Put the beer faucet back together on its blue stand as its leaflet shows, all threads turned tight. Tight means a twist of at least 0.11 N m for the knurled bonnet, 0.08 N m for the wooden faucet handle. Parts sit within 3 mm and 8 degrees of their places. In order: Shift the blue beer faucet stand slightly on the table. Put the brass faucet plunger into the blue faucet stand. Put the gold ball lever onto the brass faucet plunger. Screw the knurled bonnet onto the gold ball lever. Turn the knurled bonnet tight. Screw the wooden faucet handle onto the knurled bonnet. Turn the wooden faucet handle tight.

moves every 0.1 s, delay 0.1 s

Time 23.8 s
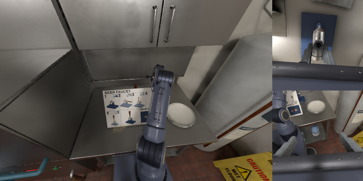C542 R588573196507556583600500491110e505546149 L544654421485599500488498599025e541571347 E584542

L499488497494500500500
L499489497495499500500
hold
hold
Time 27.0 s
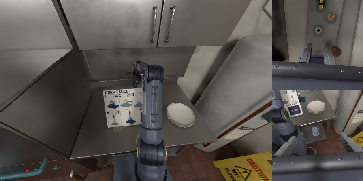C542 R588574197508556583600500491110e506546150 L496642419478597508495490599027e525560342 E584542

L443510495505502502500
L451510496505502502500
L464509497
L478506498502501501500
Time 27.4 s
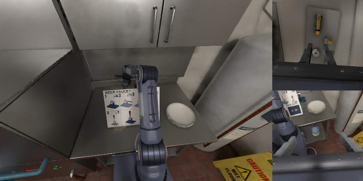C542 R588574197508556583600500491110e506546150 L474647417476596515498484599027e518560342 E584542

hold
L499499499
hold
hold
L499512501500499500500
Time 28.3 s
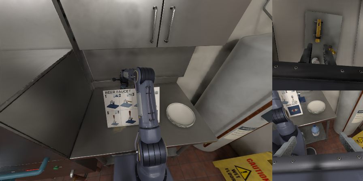C542 R588574197508556583600500491110e506546150 L469657418476596516498483598027e515566346 E584542

L498531504
L498524503
L499518503
L500510501
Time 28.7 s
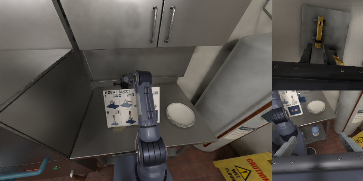C542 R588574197508556583600500491110e506546150 L468671421475596516497483599027e514574352 E584542

hold
hold
hold
L500499499500500500473
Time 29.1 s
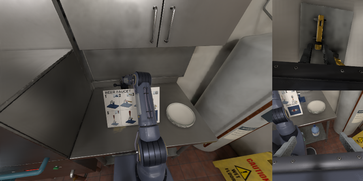C542 R588574197508556583600500491110e506546150 L468673421475596516497483598027e513576353 E584542

hold
hold
hold
hold
hold
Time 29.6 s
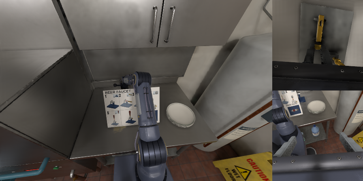C542 R588574197508556583600500491110e506546150 L468673421475596516497483598014e513576353 E584542

L500497499
L500487499
L502474499
L508464499
L518458499500499501500
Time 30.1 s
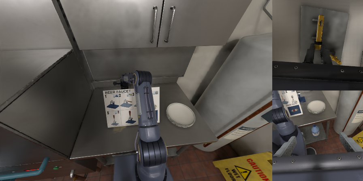C542 R588574197508556583600500491110e506546149 L469667421475596516497483598014e514573351 E584542

L531458500500499502500
L541459500500499503500
L548463499499498504500
L553466499499497504500
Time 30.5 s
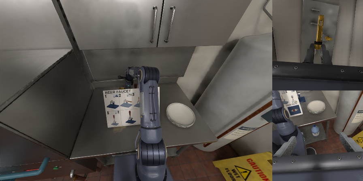C542 R588574197508556583600500491110e506546150 L483650421472595516496482598014e521564345 E584542

L555472499500498504500
L556477499500498504500
L557481499499498504500
L560484500499498504500
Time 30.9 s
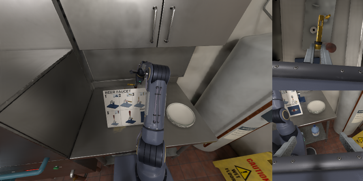C542 R588574197508556583600500491110e506546150 L506639422466593514494483598014e531559340 E584542

L560488500500497504500
L560491499500497504500
L561495499500498503500
L560498499500498503500
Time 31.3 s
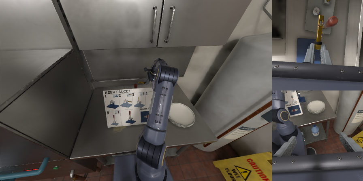C542 R588574197508556583600500491110e505546150 L531634422460591512491483598014e541561339 E584542

L558503500500498504500
L557508499500498504500
L552516499500498503500
L546521499500499502500
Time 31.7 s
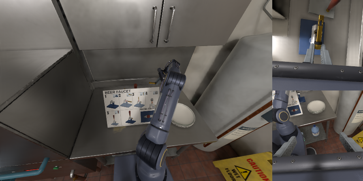C542 R588574197508556583600500491110e505546150 L556636422455589511489482598014e553570343 E584542

L536521499
L525516499500500501500
L512508499
hold
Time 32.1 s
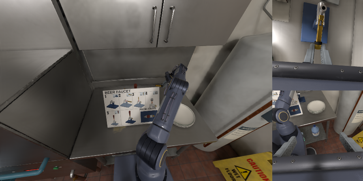C542 R588574197508556583600500491110e505546150 L570644422453588510489482598014e562582346 E584542

hold
hold
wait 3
L498498500
hold
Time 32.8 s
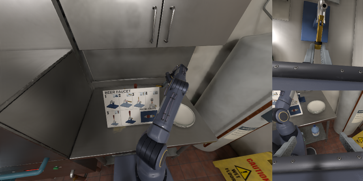C542 R588574197508556583600500491110e505546150 L570645422453588510489482598014e563583346 E584542

hold
hold
L501508501501500495500
L503517505501500489500
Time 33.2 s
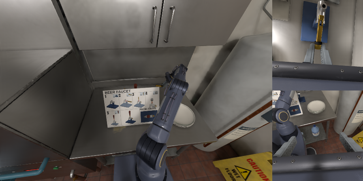C542 R588574197508556583600500491110e505546150 L570645422453588510489482598014e563584346 E584542

L504521507501500486500
L504520506502501487500
L500513503502501490500
L495507501501501494500
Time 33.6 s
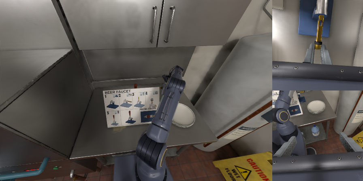C542 R588574197507556583600500491110e505546149 L572653425468594512486483598014e559582348 E584542

L491501499
L491500498
hold
L497499499
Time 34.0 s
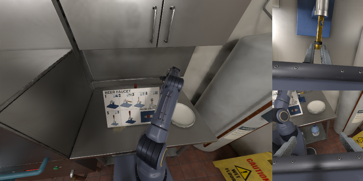C542 R588574197508556583600500491110e505546150 L569655425474596513486483598014e556579347 E584542

L499498499
hold
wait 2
L491498498
L483499497e496491497
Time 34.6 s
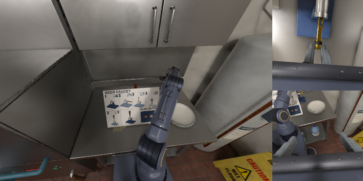C542 R588574197508556583600500491110e505546150 L569655425473595513486483598014e556579347 E584542

L477498497
L478498496
L480498497
L483499497
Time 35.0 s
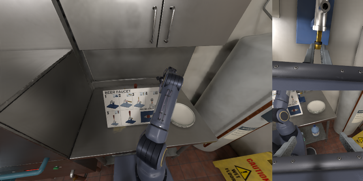C542 R588574197508556583600500491110e505546150 L561655424474596513486483598014e553574346 E584542

L487499498
L490499498
L494498498
hold
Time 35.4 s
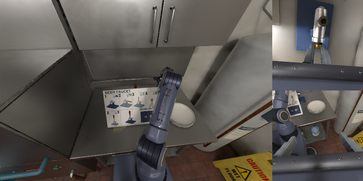C542 R588574197508556583600500491110e505546150 L556655424474596513486483598014e550572345 E584542

hold
hold
L497499499500499500513
hold
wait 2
